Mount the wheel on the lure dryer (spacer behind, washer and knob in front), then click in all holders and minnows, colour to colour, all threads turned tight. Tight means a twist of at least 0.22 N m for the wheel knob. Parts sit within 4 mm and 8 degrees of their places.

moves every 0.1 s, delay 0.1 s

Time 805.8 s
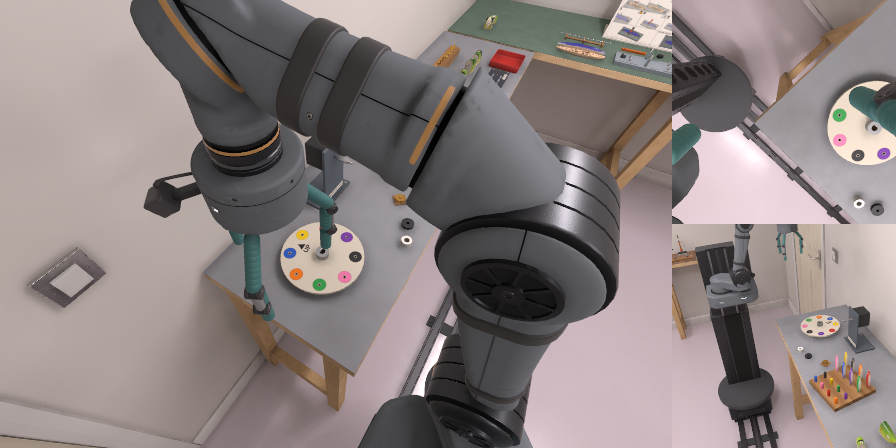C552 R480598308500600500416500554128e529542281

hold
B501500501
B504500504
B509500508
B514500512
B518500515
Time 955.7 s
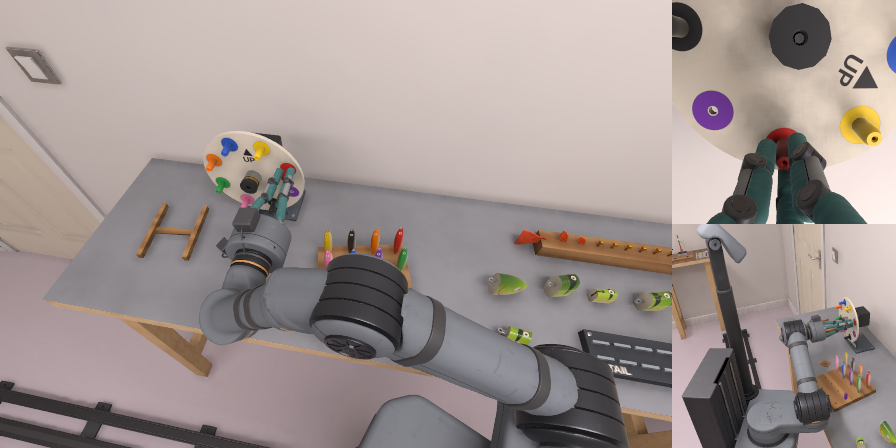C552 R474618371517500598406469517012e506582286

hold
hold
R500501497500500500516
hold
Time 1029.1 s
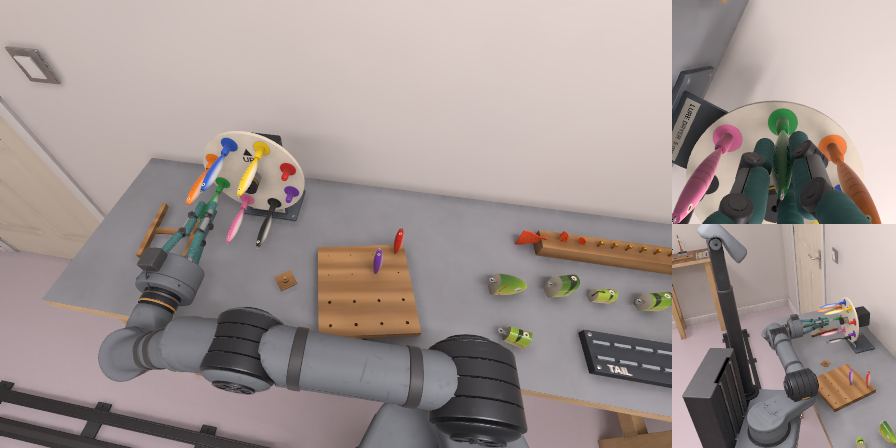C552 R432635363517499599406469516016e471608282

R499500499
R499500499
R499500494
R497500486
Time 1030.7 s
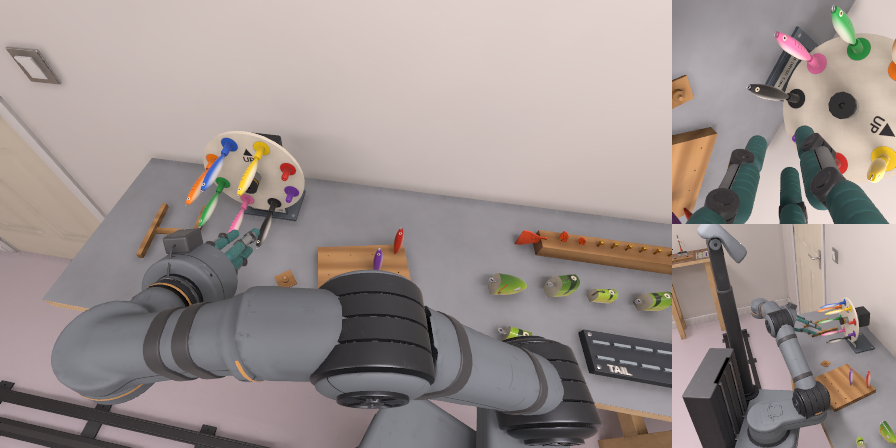C552 R462620334513561578409476534029e510564273

R555501512474501505500
R555505511474501505500
R555508509474501504500
R555511506474501504500
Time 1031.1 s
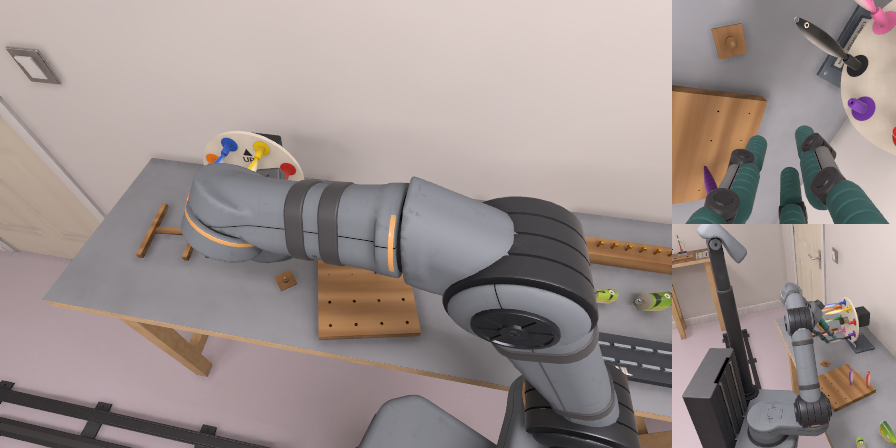C552 R486621339508587549411484542029e535553281

R554513504474500504500
R552513502476500504500
R544512499481500503500
R536511498486500502500
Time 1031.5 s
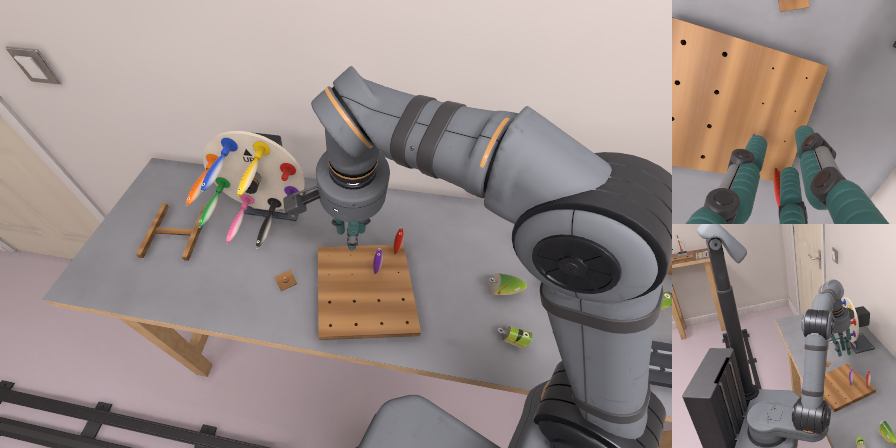C552 R510626341502599514412495547029e550551289

R524508498492500501500
R514506499
R507504500
hold
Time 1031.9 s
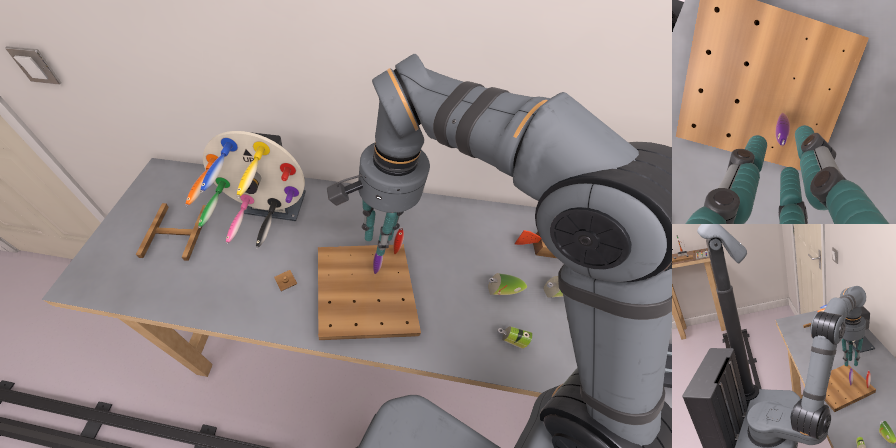C552 R521629340499600500412499547029e556551293

hold
hold
R500505500
R500513501499500500496
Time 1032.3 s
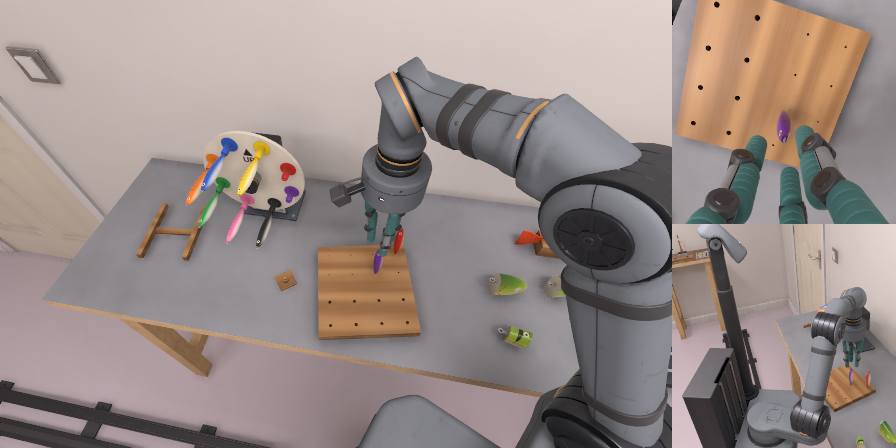C552 R522630341500600501412500547029e557551292

R500524501
R500532501
R500532500
R500528500
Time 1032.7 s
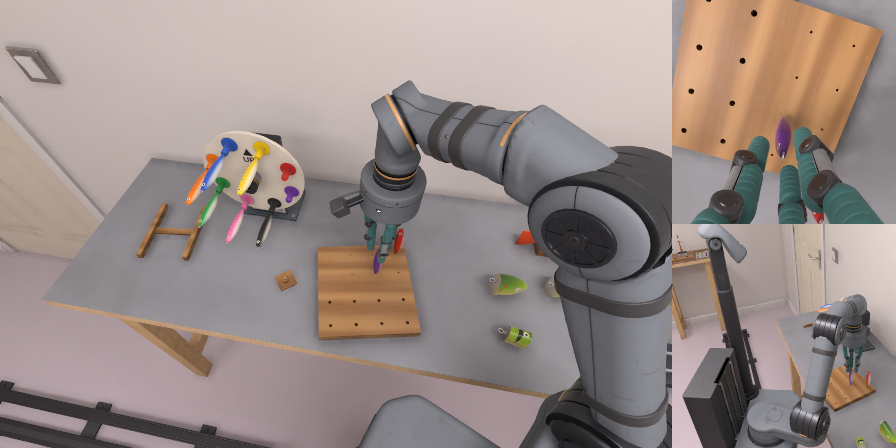C552 R522639341500600499412500547025e556554294

R499520500501500500500
R500511500501500500475
R500505500
R500502500500500500500
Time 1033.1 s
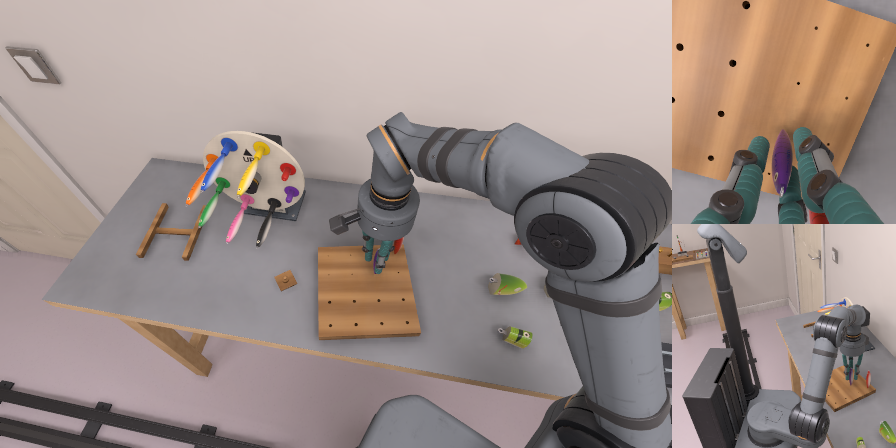C552 R522649341500600500412500547024e555556295

hold
hold
R500494500
R500488500
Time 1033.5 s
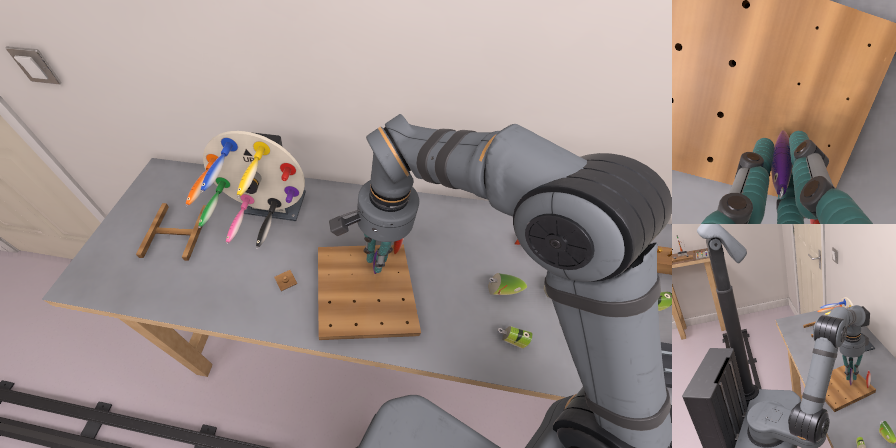C552 R522649341500600500412500547016e555557296

R498482500
R494479500503500499500
R486478502510500498500
R479478502517500496500
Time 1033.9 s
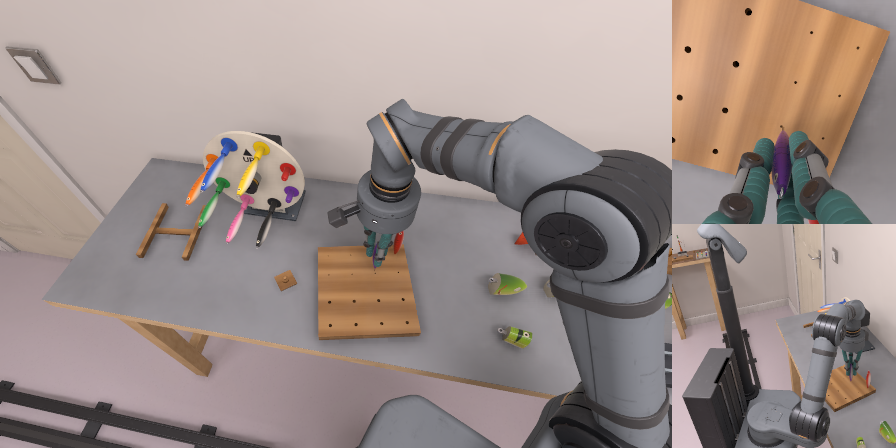C552 R521642341501600502412499547016e555554294

R474478502523500495500e490495471
R470479503526500495500
R468481503527499496500
R466483502527499496500
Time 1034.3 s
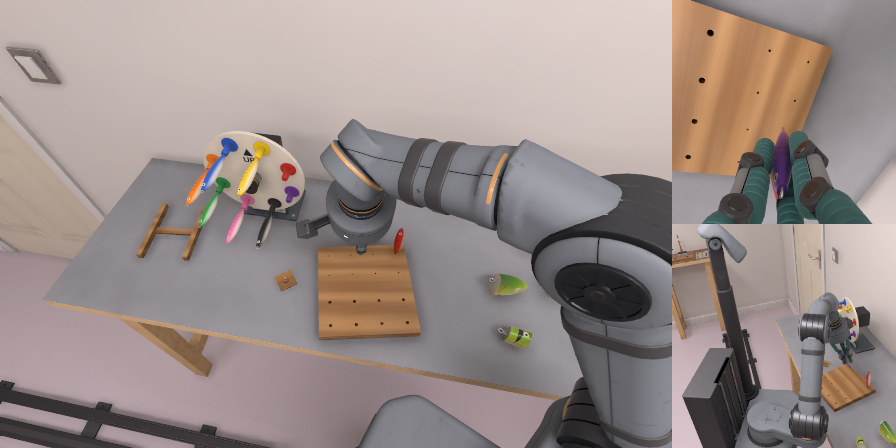C552 R510633342507594533411491546016e551552283

R465486501527500495500
R464489500527501495500
R464493500527500495500
R464498499527500495500e453519492
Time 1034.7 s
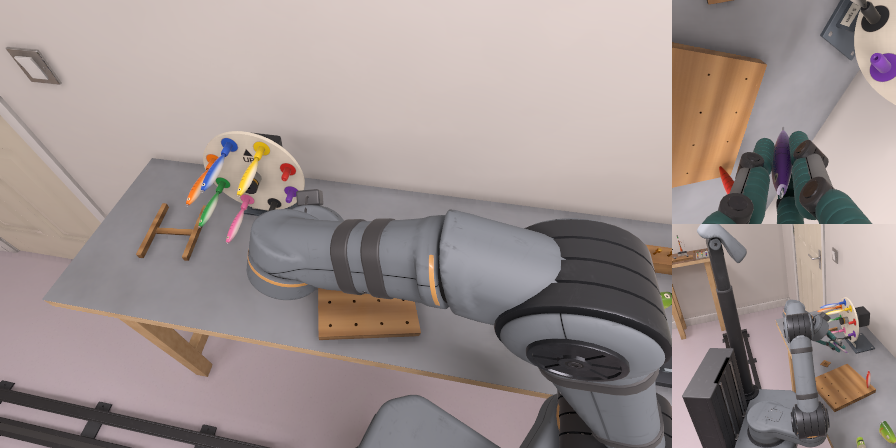C552 R495626343513573567410480539016e539555275

R465503499528500496500e446524494
R465508500528500495500e445537492
R468514501527500495500e445549493
R473517504526500495500
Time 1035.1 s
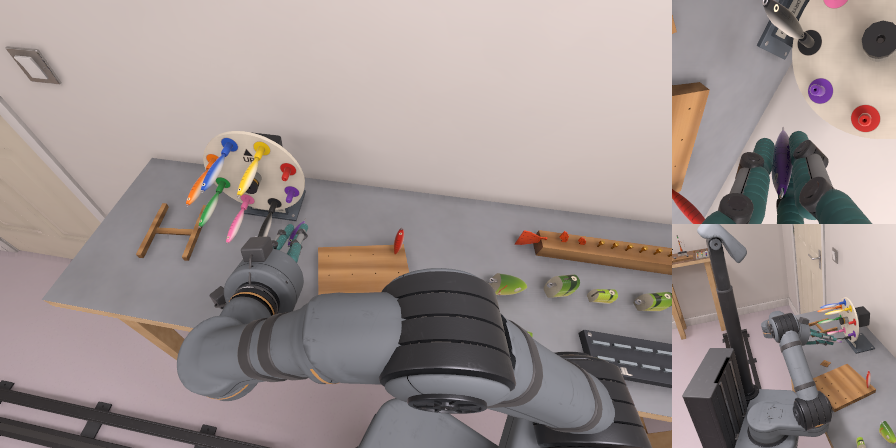C552 R480627342517539590408473529016e517567271

R481516512523499496500
R490513517519499497500
R498508518512500498500
R501503515505500499500
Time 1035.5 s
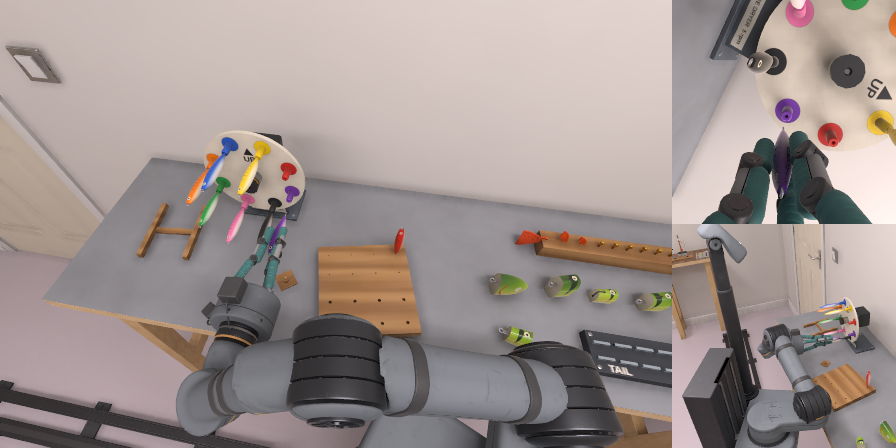C552 R471633346518505598407470519016e499588271

R501501508501500499500
hold
R501500500
R501500500500500500500
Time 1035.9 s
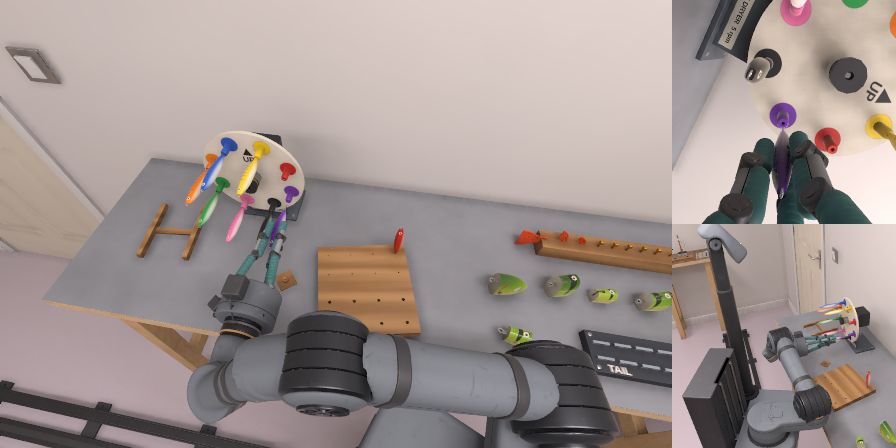C552 R470634350518500598406470517016e497591274

R501500501
R500500502
R501500504
R501500505499499500500
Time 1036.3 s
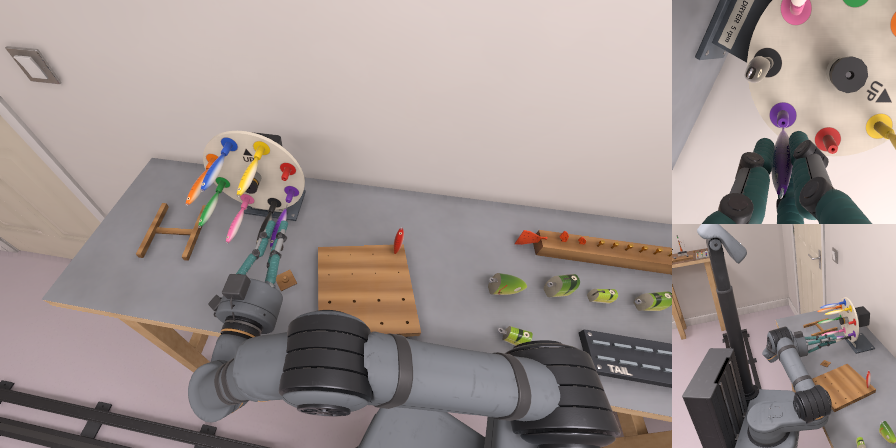C552 R471634350518500598406470517016e498591274

R501500506
R501500506
R501500507
R502500510
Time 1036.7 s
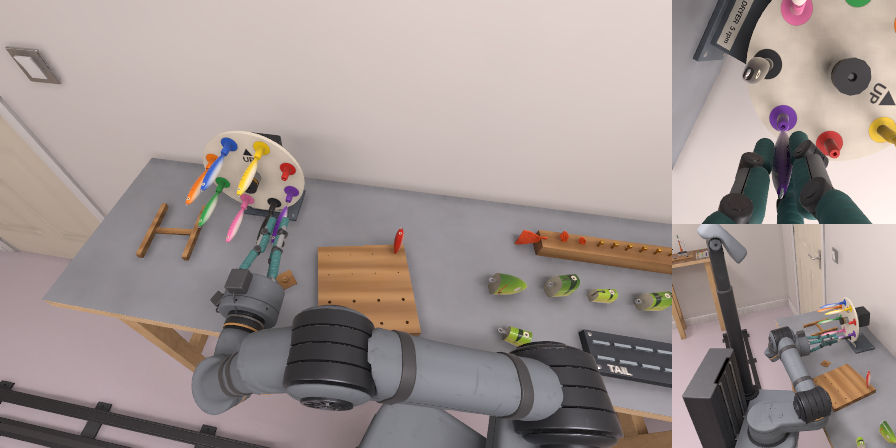C552 R471634353517501599406470517016e499591276

R502500512
R502500508
hold
hold
